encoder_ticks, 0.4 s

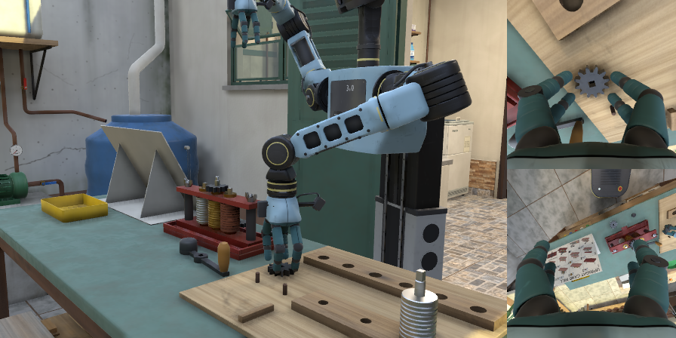R joints -9 147 49 83 -31 114 127, 350 -217 530, 0 0 -100, 0 100 0, 112, tips 19 -66 131, 19 66 131, -19 66 131, -19 -66 131. L joints 99 67 -120 105 -93 68 122, 441 331 37, 0 0 -100, 9 100 0, 51, tips 19 34 130, 19 -34 131, -19 -33 131, -19 34 131. Torso joints 742. Base. Camera 780 1183 363, -31 -94 -15, -95 31 0
1949,3717,2602,2991,1695,3345,3498,112,19,-66,131,19,66,131,-19,66,131,-19,-66,131,3172,2813,678,3245,993,2817,3440,51,19,34,130,19,-34,131,-19,-33,131,-19,34,131,742,0,0,2048

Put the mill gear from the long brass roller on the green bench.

1949,3717,2601,2991,1694,3345,3497,112,19,-66,131,19,66,131,-19,66,131,-19,-66,131,3254,2786,755,3287,1063,2948,3389,56,19,36,131,19,-37,131,-19,-36,131,-19,36,131,742,0,0,2048
